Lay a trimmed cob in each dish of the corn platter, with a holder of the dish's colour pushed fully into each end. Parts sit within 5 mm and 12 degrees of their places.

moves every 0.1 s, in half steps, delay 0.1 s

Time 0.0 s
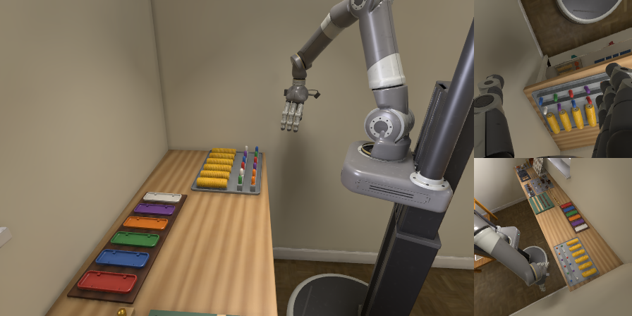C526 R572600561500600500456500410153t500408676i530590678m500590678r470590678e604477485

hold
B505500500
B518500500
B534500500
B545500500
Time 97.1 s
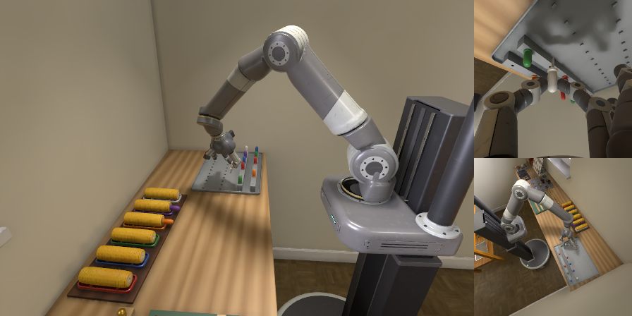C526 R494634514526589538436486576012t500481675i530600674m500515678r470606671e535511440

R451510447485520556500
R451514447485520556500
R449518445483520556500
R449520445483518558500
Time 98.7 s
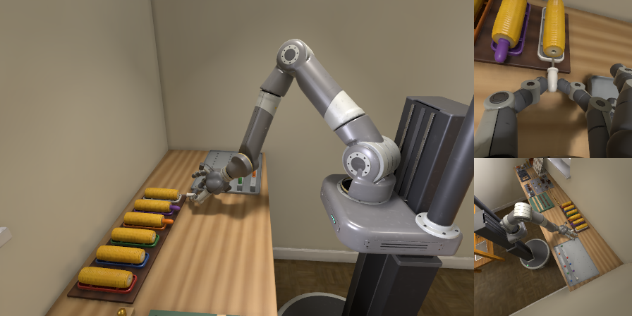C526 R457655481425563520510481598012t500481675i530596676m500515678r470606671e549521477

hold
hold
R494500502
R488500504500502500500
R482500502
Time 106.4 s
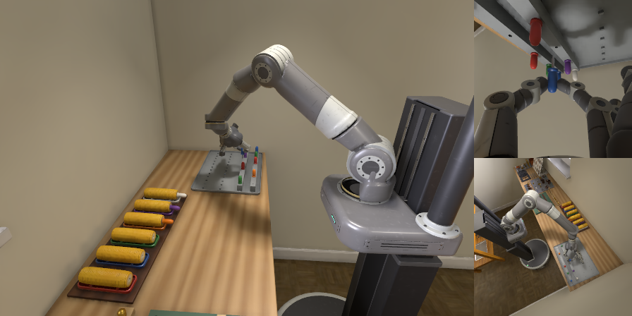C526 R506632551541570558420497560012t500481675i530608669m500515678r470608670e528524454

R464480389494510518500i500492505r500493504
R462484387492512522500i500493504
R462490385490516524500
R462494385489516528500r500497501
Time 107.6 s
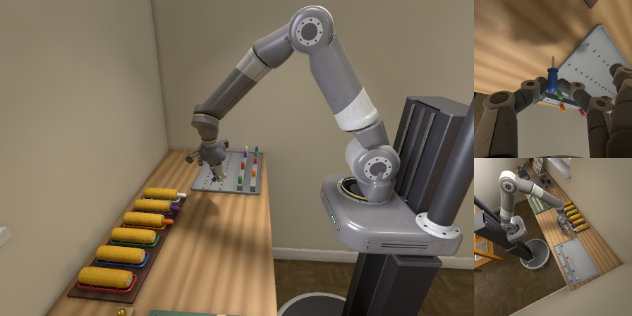C526 R480629475504594534453472584012t500481675i530595676m500515678r470595676e547500428

R462510387487514528500
R462512387489516528500e513492474
R460514387489516530500
R460516387489514530500
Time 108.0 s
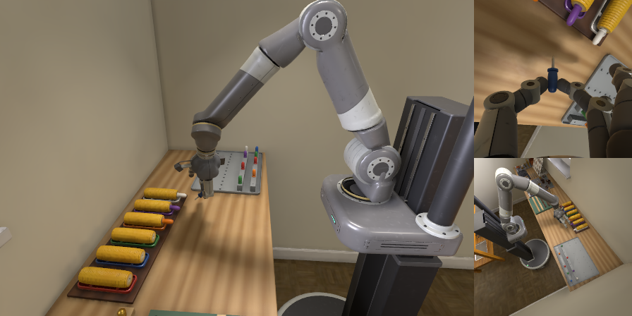C526 R471632449487596527469471591012t500481675i530595677m500515678r470594676e550497421

R460518387489514530500
R460520389489514530500
R464520397489514528500
R468522407491512526500
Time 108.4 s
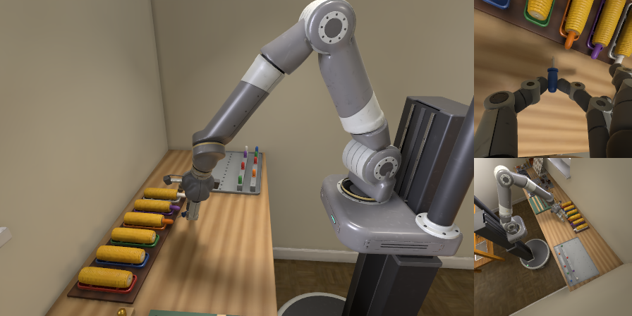C526 R462636425469593522486473595012t500481675i530595677m500515678r470594676e550498410

R468522415492512524500
R468526421494510522500
R467528425494508520500
R469532431494508518500
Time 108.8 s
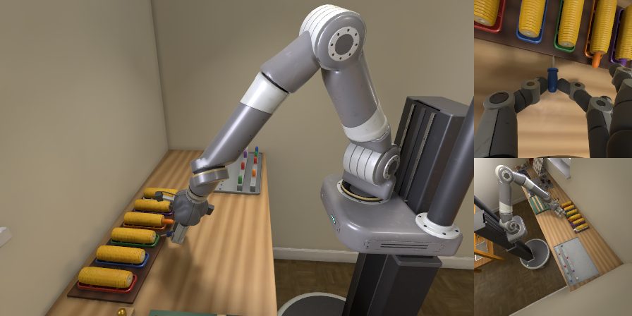C526 R455641406455587520498477597012t500481675i530595677m500515678r470594676e548503391

R473536445496508516500
R477540468498506512500
R482536488498504508500
R488528500
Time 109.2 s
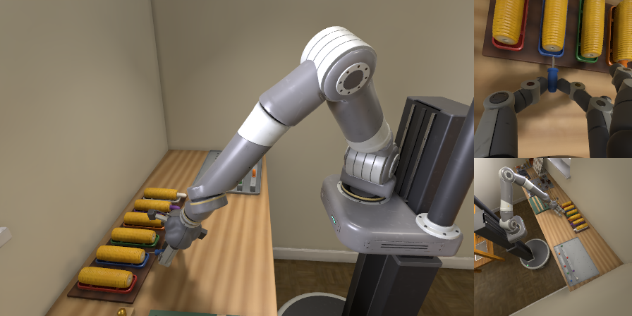C526 R449649395448583520506481598012t500481675i530595677m500515678r470594676e546514373

R492516504
hold
hold
hold
hold
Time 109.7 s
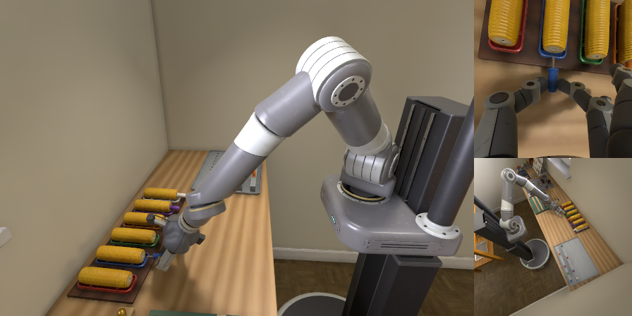C526 R447652396447583519506481598012t500481675i530595677m500515678r470594676e544518369

R494504502500500504500
R490506502500500506500
R486506500500500506500
R482504502500500508500
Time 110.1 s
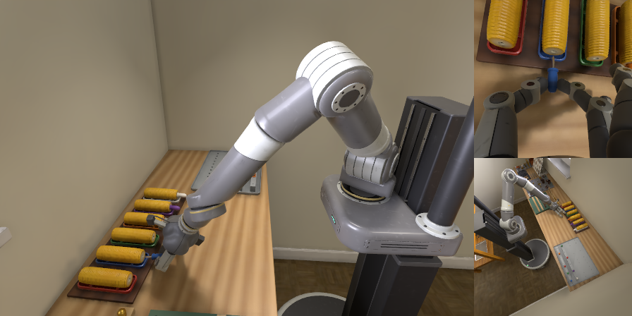C526 R446653396445581519507481598012t500481675i530595677m500515678r470594676e544520367

R482508504502500508500
R482506502502500510500
R482504500502500508500
R482502502502500508500
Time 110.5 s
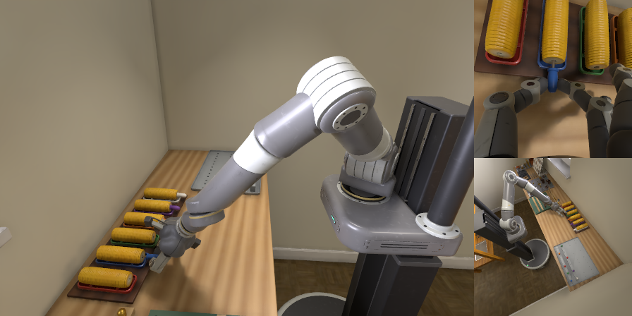C526 R442654396440578520508481598012t500481675i530595677m500515678r470594676e544525361

R484502502
R490504502500500504500
R494502502
R496500502
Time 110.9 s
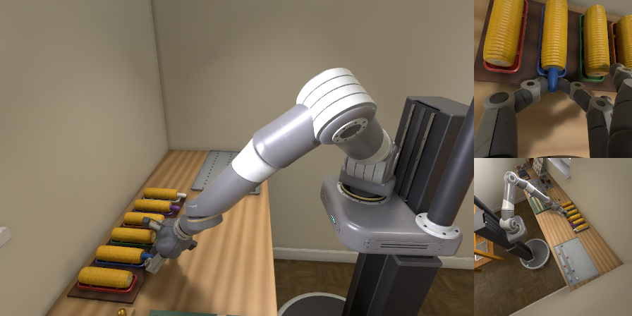C526 R438655396437575520509481598012t500481675i530595677m500515678r470594676e543529358

R498500500
hold
R500500502
R500500502
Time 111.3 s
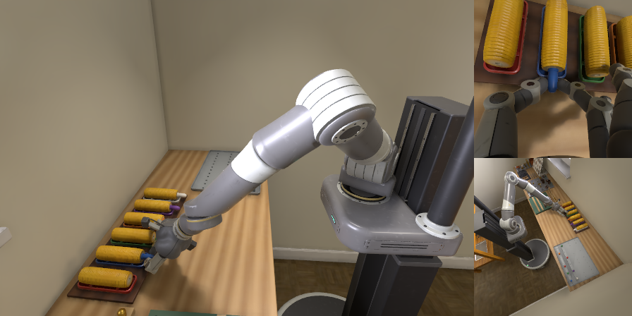C526 R438655396437575520509481598012t500481675i530595677m500515678r470594676e543530358

hold
hold
hold
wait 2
R500502500t500504499m500493498
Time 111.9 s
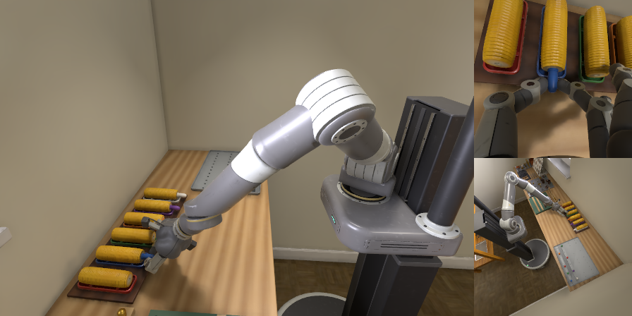C526 R438655397437575520509481598012t500481675i530595677m500515678r470594676e543530358

Rt500500501m500499500
R500502500t500499500m500501500
Rt500497500m500503500
Rt500496499m500504499
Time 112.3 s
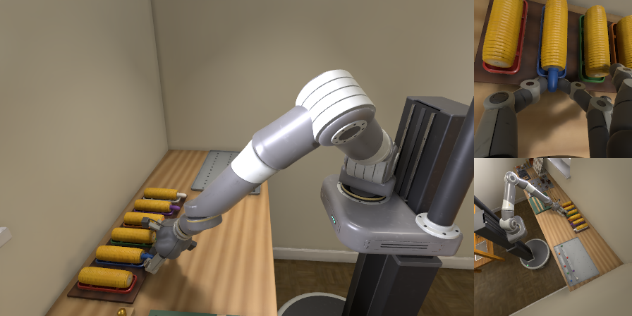C526 R438655397437575520509481598014t500479676i530595677m500517678r470594676e543530358

Rt500495500i500509496m500506500r500509496
Rt500497500i500517491r500519490
Rt500498500i500517490r500522486
R502492500i500513491m500502500r500518487
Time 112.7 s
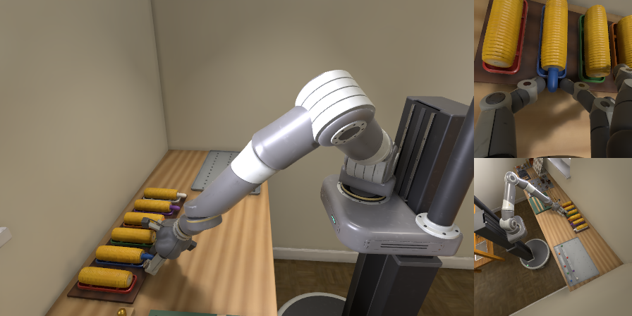C526 R438655397437575520509481598024t500475676i530603673m500522678r470604672e543530358

R506484498i500511491r500512491
R512470496i500511491r500507494
R516458500500500498500r500504497
R528454523502498494500i500505496
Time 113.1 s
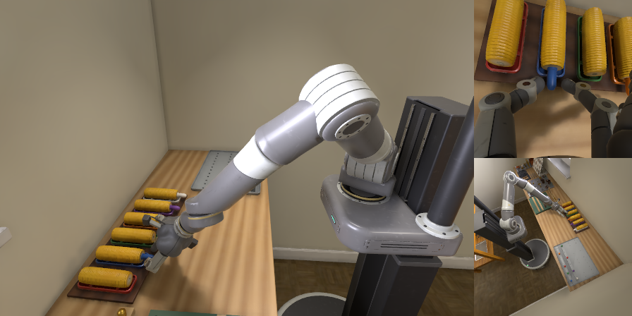C526 R439652396437575520509481598027t500474676i530619661m500524678r470622659e545527359

R537456549506496486500
R545466569510492478500
R546474581513490470500
R542480579515488466500
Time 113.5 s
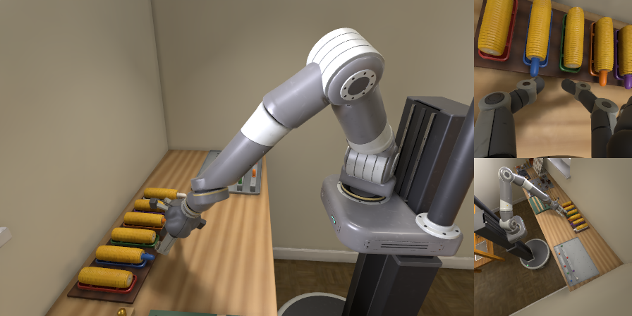C526 R447643405444580522503476597027t500474676i530624657m500524678r470625657e548513372

R535482569515488464500e490460604
R535486565515488462500e490476584
R541488573519486456500e486484576
R546488587521484450500e481496558
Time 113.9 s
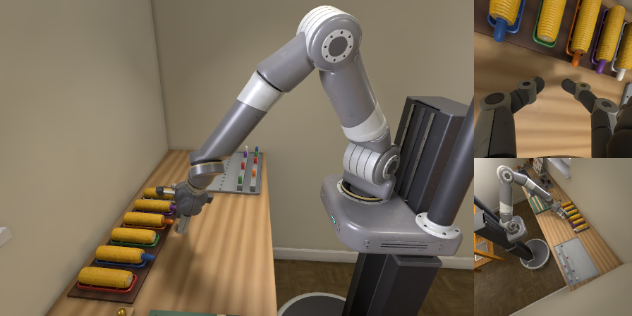C526 R457639422464589527487466593027t500474676i530624657m500524678r470625657e546503394

R548490595521482448500
R548494593523482446500
R548496593525484446500
R548498593523484448500
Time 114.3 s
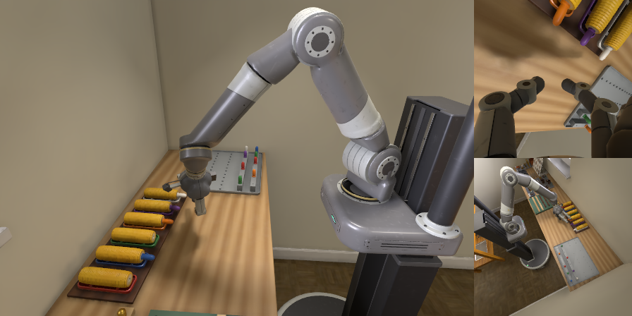C526 R468637442493591540460461583027t500474676i530624657m500524678r470624657e542504404

R548500593523484448500
R548502595525482448500
R548504593525482448500
R550506593525482446500
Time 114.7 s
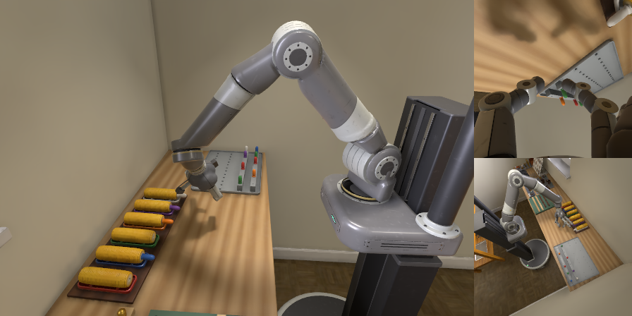C526 R479636463520580556436468570027t500474676i530624657m500524678r470624657e533511405

R550510593525482448500
R548512593525484450500
R546516585523484454500
R540520577519486462500
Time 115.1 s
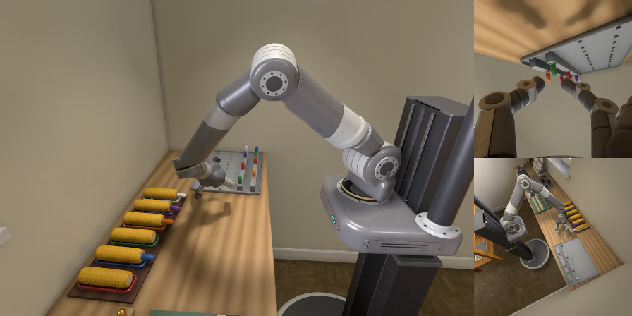C526 R491637484539557572418485556027t500474676i530624657m500524678r470624657e521524404

R533524561515490472500
R523526542510492480500
R515522526506494490500
R508514516
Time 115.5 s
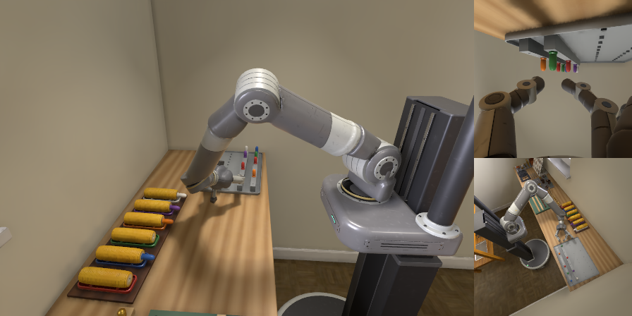C526 R498642498544539581412500548027t500474676i530624657m500524678r470624657e513536403

R504506508
R502502502500500500500
hold
hold
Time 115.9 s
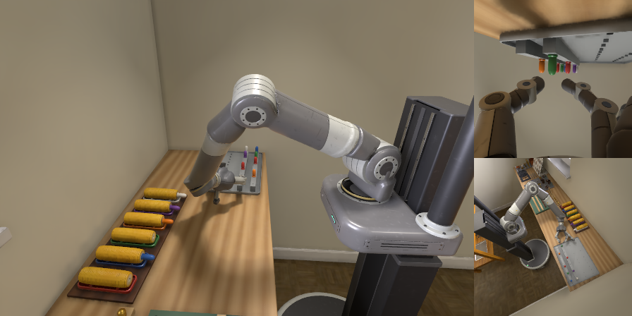C526 R500644500544538582412500547027t500474676i530624657m500524678r470624657e512538403

R502504504
R506510510
R510516516
R514520522
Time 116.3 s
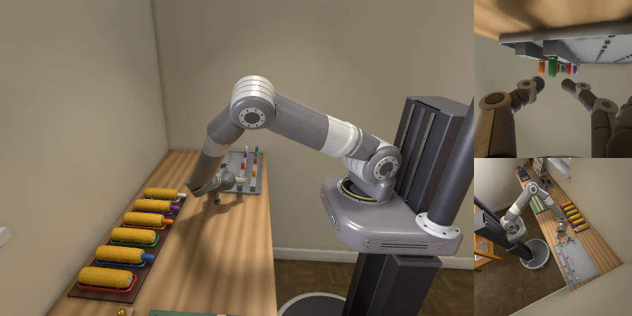C526 R500645502544538582412500547027t500474676i530624657m500524678r470624657e512539404

R514520522
R512518520t500503500m500496500
R508514514t500504500m500495500
R506508510t500504500
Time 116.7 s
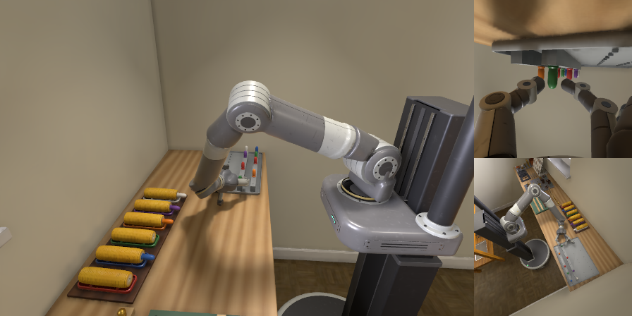C526 R503649506544537582412500547024t500475675i530624657m500522678r470624657e510542406

Rt500504500m500495500
Rt500504500m500495500
Rt500504500m500495500
Rt500499500m500499500
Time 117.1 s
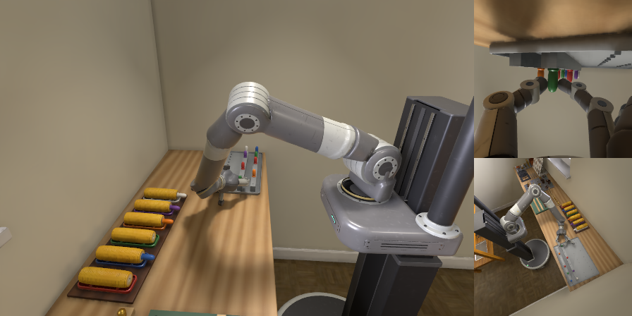C526 R503650507544538582412500547015t500480676i530624657m500517678r470624657e509543407

Rt500503499i500498502m500494498r500499501
R500490500t500506497i500493506m500489495r500495504
R500476500t500509497m500486494r500492507
R500454500t500509497i500492506r500493506
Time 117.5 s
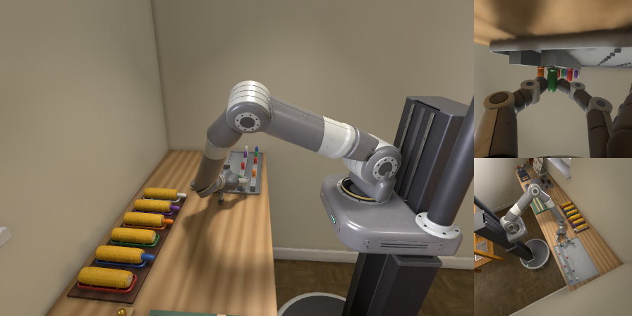C526 R503649507544538582412500547012t500480675i530620661m500515678r470621660e510542407

R498438496500500502500t500509497i500492506r500492506
R481444468498504508500i500492506m500487495r500491506e530446495
R465460435496508514500i500492505r500493505
R452476417492510522500i500492505r500492505
